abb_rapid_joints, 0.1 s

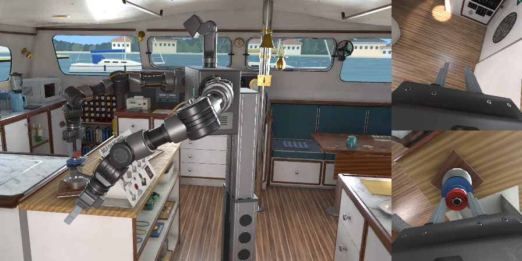R joints 91 4 -118 40 -72 21 -21, 676 -187 196, 1 0 -100, -50 -86 0, 48. L joints 87 71 -113 97 -24 -12 -81, 591 499 191, 63 -11 -77, -17 -99 0, 37. Torso joints 930. Camera 404 1560 707, -18 -96 -23, -98 18 1
T_ROB_R: MoveAbsJ [91.2,4.1,-117.6,39.6,-72.4,21.2,-21.0], vmax, fine, tool0;
T_ROB_R: g_MoveTo 48.2;
T_ROB_L: MoveAbsJ [86.5,71.4,-113.1,96.5,-24.3,-12.5,-81.4], vmax, fine, tool0;
T_ROB_L: g_MoveTo 37.0;
Set_torso [930.5];

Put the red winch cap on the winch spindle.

T_ROB_R: MoveAbsJ [90.4,3.5,-117.0,37.5,-73.4,21.6,6.8], vmax, fine, tool0;
T_ROB_R: g_MoveTo 42.9;
T_ROB_L: MoveAbsJ [86.6,71.4,-113.1,96.5,-24.3,-12.5,-81.3], vmax, fine, tool0;
